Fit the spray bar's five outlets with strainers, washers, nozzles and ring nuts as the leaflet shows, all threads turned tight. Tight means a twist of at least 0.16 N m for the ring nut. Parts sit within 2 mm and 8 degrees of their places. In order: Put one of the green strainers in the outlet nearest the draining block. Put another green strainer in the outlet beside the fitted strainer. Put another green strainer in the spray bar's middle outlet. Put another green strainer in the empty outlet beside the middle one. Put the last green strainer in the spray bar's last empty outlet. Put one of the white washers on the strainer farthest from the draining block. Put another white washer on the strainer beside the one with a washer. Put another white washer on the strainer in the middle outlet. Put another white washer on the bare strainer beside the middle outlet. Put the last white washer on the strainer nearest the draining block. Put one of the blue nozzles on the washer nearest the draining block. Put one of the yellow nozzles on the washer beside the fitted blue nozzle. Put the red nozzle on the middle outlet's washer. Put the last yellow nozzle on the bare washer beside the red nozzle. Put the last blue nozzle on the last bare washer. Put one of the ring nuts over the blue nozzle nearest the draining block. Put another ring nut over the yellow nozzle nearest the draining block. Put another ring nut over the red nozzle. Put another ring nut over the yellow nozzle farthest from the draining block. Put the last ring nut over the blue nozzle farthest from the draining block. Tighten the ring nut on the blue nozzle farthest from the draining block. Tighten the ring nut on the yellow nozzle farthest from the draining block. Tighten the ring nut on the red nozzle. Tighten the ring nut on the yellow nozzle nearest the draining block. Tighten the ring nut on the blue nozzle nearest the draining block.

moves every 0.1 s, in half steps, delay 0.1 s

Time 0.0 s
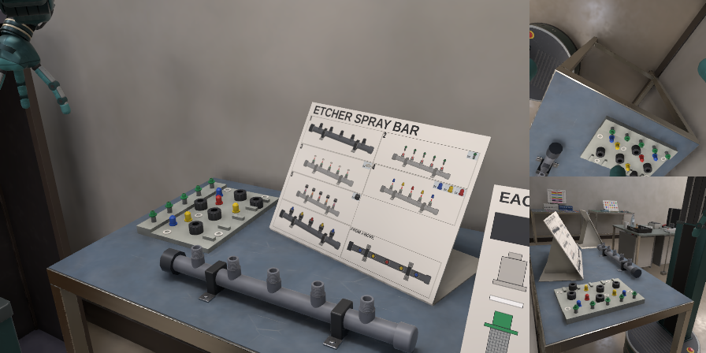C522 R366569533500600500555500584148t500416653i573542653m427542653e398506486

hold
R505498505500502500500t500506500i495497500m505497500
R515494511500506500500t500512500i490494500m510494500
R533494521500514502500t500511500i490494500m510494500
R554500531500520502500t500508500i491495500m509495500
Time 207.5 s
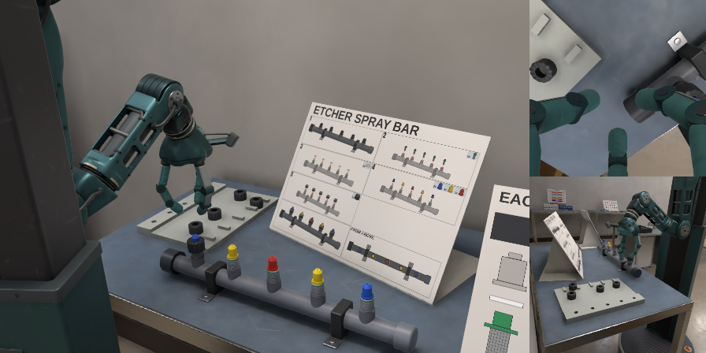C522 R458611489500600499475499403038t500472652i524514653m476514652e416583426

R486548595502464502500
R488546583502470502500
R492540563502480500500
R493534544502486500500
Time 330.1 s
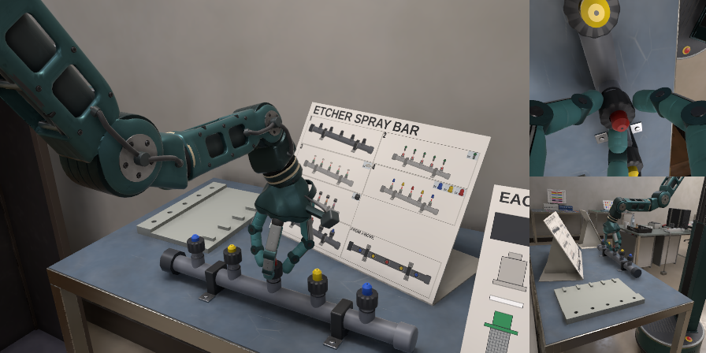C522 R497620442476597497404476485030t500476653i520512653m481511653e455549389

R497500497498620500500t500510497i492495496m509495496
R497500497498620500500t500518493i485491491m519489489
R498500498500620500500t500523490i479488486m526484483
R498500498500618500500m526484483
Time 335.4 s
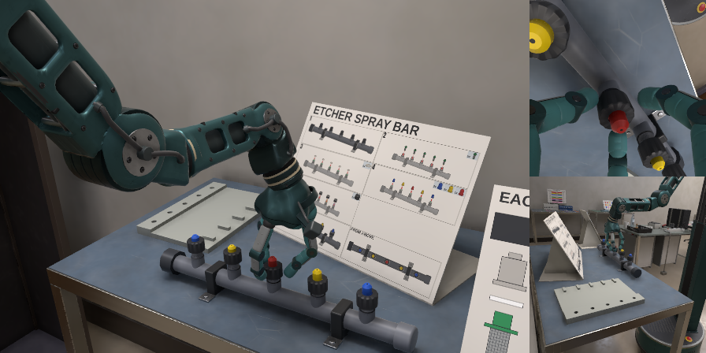C522 R497621442476597502404476511042t500471653i525515653m475515653e456549390

R502500500502474500500
hold
hold
hold
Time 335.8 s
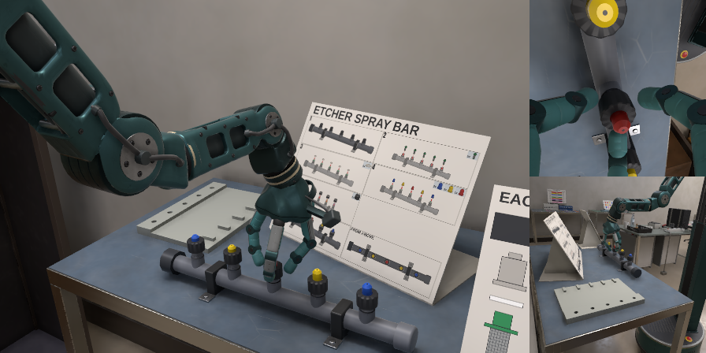C522 R497621442477597493408476470042t500471653i525515653m475515653e456549389

hold
R500500498500502500500t500506500i495497500m505497500
R500500498500512500500
R500500498500552500500t500506500i495497500m505497500
R497500497498594500500t500501499i495497499m505497499
R497500495498616500500i495497500m505497500
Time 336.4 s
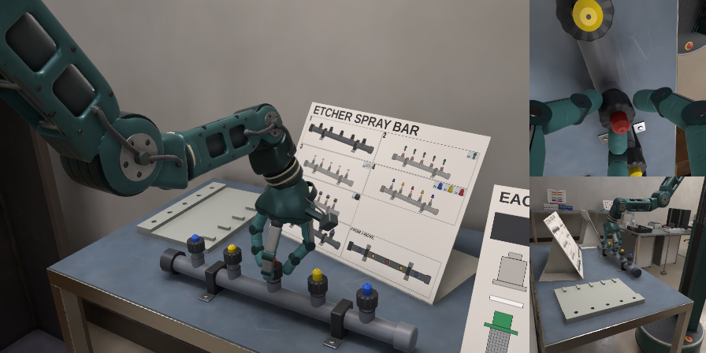C522 R497621442476597497404476486032t500476653i521512653m479512653e455549389

R497500495500620500500i495497500m501500500
R497500497500620500500t500506498i496497498m506497497
R498500498498620500500t500516494i485491491m518490490
R498500500498620500500t500524489i476486483m529483481
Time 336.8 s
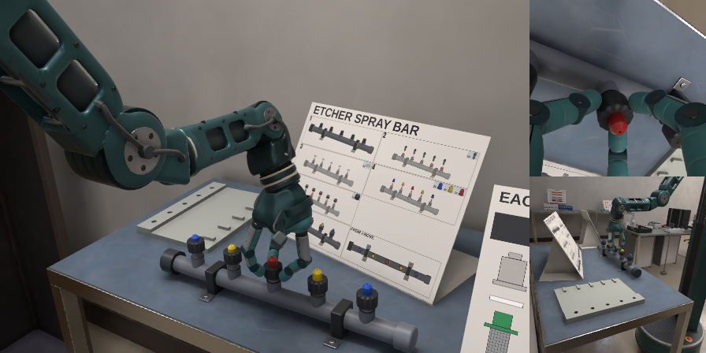C522 R497621442482597517428475564029t500475653i517510653m480512653e456548391

R498500500498618500500t500525487i473484481m532481478
R498500500500618500500m532481478
R498498500500620500500
R498498500500620500500i474486482m531482479
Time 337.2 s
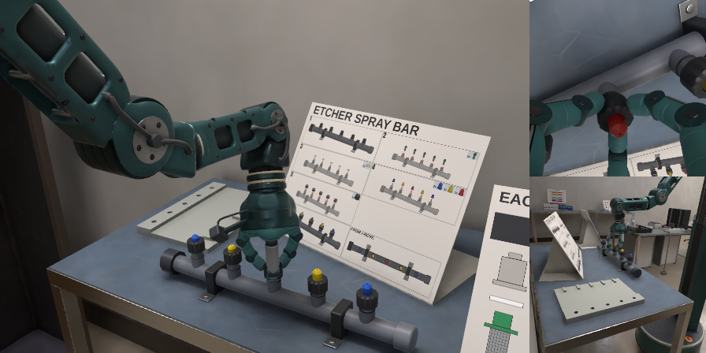C522 R496621442502597524504476597025t500478652i515509651m481511653e458546393

R498498500500620502500t500523488i474486482
R498498500502620502500
R498498500502620500500
R498498500502620500500
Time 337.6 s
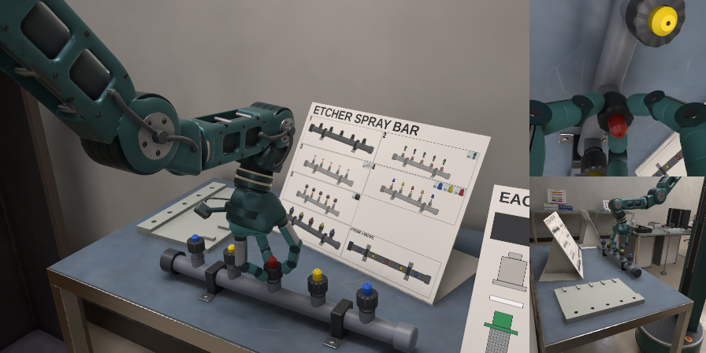C522 R497621442520597514578476558025t500478652i515509651m480511653e460545393

R498498500502622500500
R498500498502624500500i474487483m532481478
R500498502504624499500t500521490i472486481m532480477
R502500498502624500500i472486481m532481477
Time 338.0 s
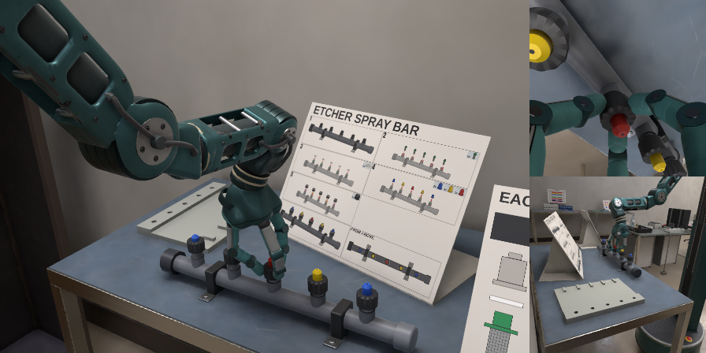C522 R497621443524597493594475477025t500480651i516509651m480512653e460546392

R504498499503622497500t500518491i470485480m533481476
R506498501503624497500i468484480m531482477
R506500499502624498500i467484478
R508500498502624498500i468485479m530483478
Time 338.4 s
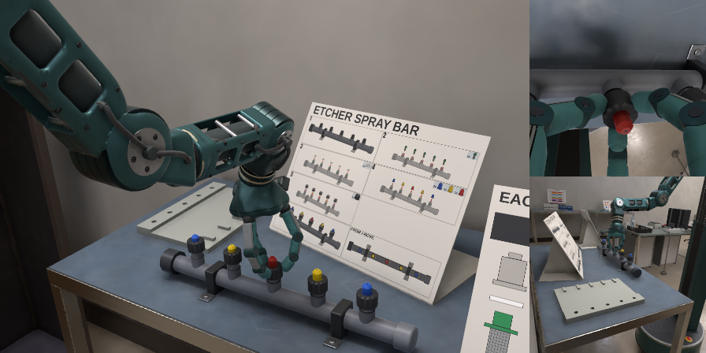C522 R496621442510597477541475412025t500480651i519511652m483510652e458548389

R510500500501616496500i466484479m527485481
R508500500501574496500t500520490i466484477m527486481
R510500498501530494500i466484478m525487482
Ri465483477m525488483
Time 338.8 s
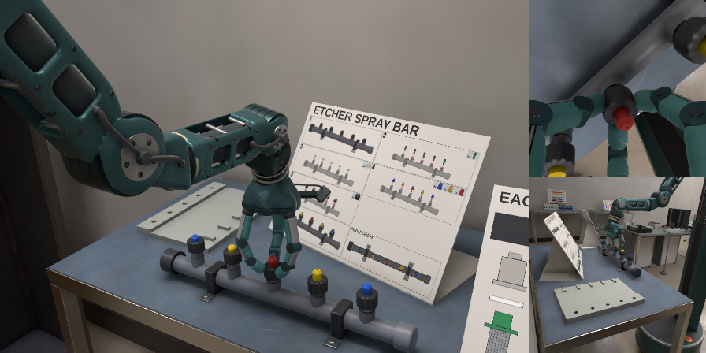C522 R496621443491597477471475407024t500479651i521512653m486508650e456549388

Ri465483477m524488483
Ri465483477m525489483
R509500496500510498500i465483477m525489484
R510500498500516498500t500520491i465483477m525490484
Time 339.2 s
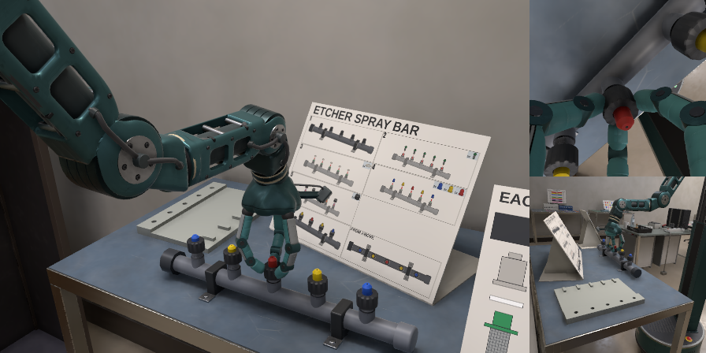C522 R496621443491597477469476408024t500479651i521512653m486508650e456550388

R510500498500514498500i465482477m525490484
R509500496i465482477m525490484
R509500496i465482477m525491484
Ri465482476m525491484
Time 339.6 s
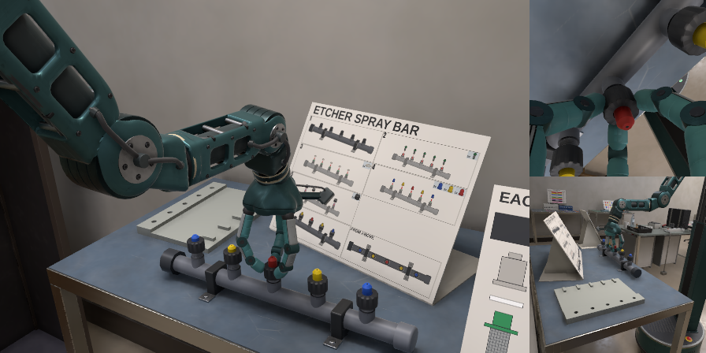C522 R496621443489597478463476410024t500479651i522512653m486508650e456550388

Rt500515493i472486484m519492489
Rt500505498i490495496m507498497
R509500496497506497500t500499500i500500501m499500500
R509500496497508497500t500499500i501500500
R507500496500508498500t500499500i501501500m499500500
R505488497t500499499i502501499m499500499
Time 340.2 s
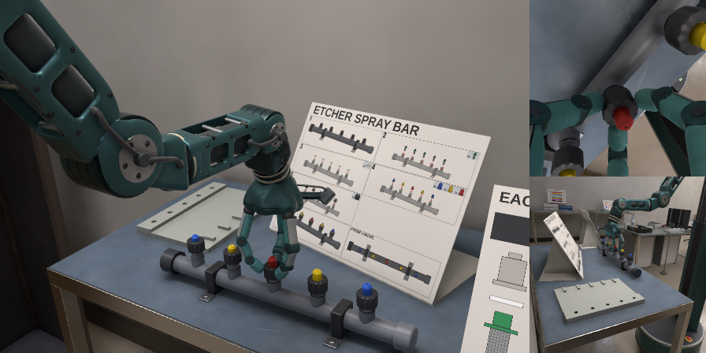C522 R496621443489597478460475412029t500477652i523513654m484509651e456549388

R506474499500500498500t500496500i504502500m495503500
R502464502500484498500t500495500i503501499m493504500
R497462503502466500500i501501499m493504501
R493472506500440500500t500499500
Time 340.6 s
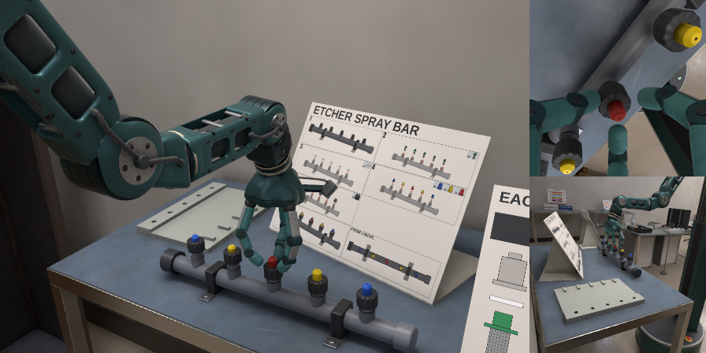C522 R497616442490597477462476411037t500472652i526515653m479512651e456550388

R491482506500416500500
R490488508500402500500
R488492509500394500500
R488492509500390502500
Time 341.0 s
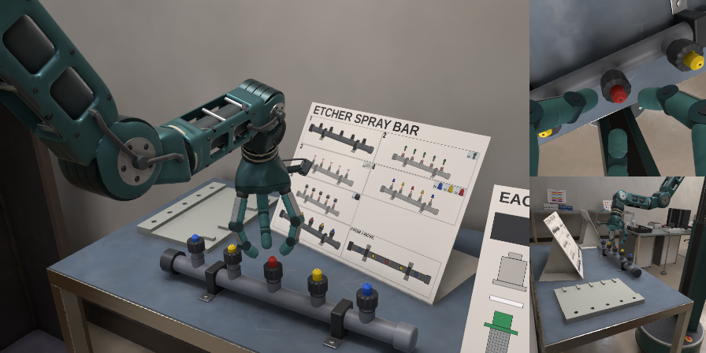C522 R495612443502597476507476403041t500471652i526515652m475514652e455550388

R487492507500390502500
R487494507500390500500
R487496505500390500500t500500501
R489496505500390498500
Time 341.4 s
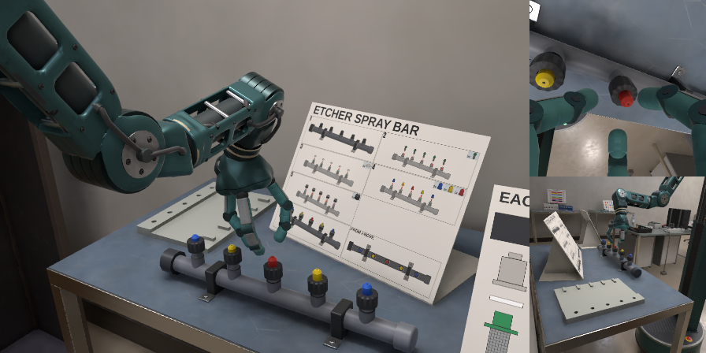C522 R492610445521597487581475447041t500471652i526515652m475514652e456549390

R489496507503394493500
R489498505509398475500
R488500501518402461500
R486498501515400468500
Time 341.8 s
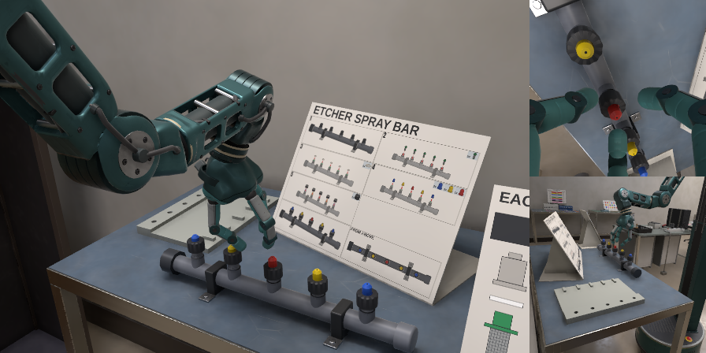C522 R491609447528596507595471511041t500471653i526515652m475514652e453550389

R488496503505396478500
R493498506497392486500
R493500508492390490500
R494500510484392493500
